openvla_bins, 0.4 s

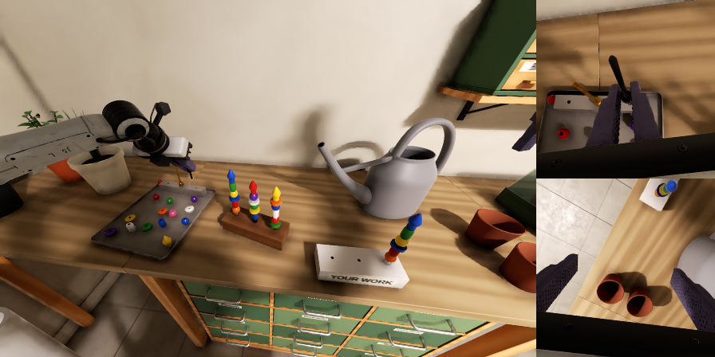R 418 -17 223, 0 82 57, -24 -56 80, 128. L -267 -38 601, 5 29 96, 100 5 -6, 15. Base. Head 6 35. Camera 441, 0 -82 -57

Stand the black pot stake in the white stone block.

128 128 128 128 128 128 255 149 115 109 128 135 133 1 128 128 128 128 128
